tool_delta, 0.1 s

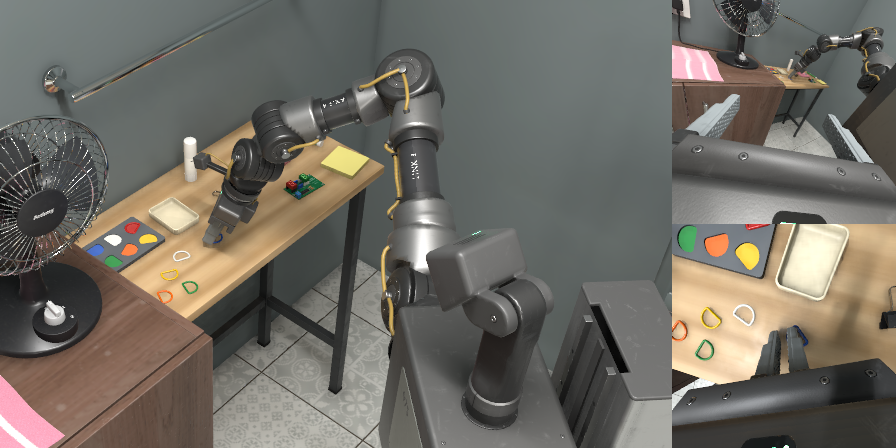R -140 1228 1376, -40 91 7, 17 0 99, 11. L -51 1050 636, -23 11 97, 96 -11 24, 110. Camera 1252, 5 65 76, 100 -8 0

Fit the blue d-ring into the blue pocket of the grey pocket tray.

R497501508500500500500 L500500500
